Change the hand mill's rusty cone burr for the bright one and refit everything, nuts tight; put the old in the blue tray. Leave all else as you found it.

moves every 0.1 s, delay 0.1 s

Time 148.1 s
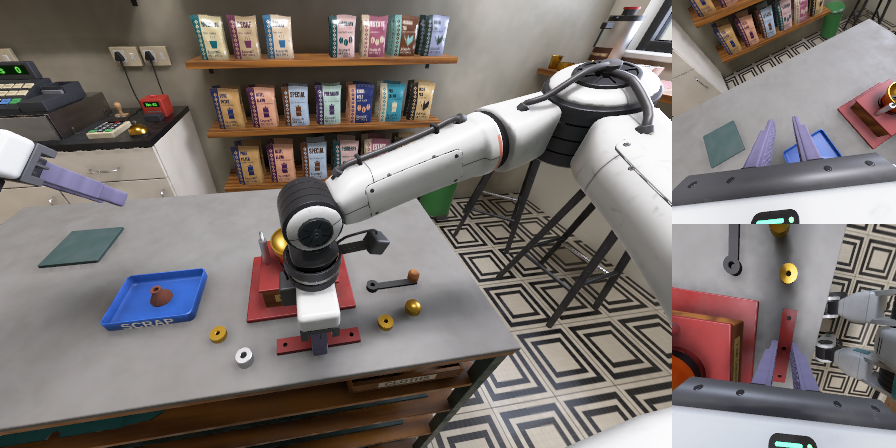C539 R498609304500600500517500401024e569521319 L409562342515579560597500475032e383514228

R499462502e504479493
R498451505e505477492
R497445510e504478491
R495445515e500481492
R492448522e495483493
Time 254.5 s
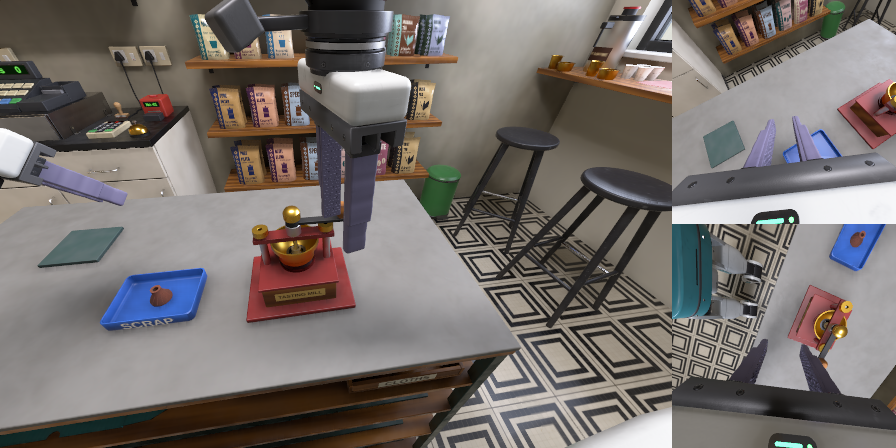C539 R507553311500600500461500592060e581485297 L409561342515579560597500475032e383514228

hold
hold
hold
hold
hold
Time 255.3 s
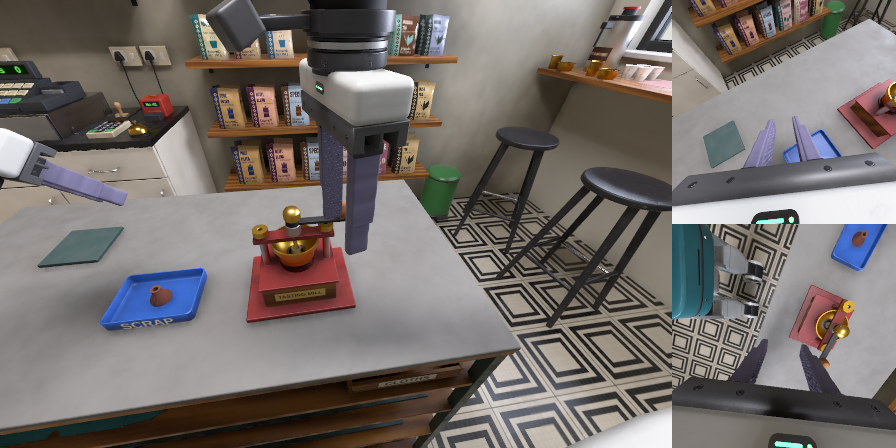C539 R507553310500600500461500592060e581485297 L409561342515579560597500475032e383514228

done
